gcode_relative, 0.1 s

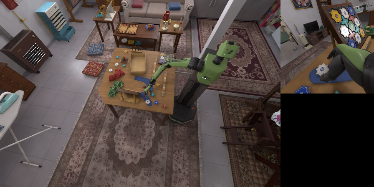R 345 -528 83, 56 49 -67, 66 -75 0, 43, tips 15 7 125, 15 87 126, 6 43 74, -10 40 66. Base. Camera 1039 -251 1482, -43 -24 -87, -45 89 -3

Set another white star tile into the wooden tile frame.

G91 G1 X2.3 Y0.2 Z-5.7 A-0.6 B0.6 C-1.9 S59.8
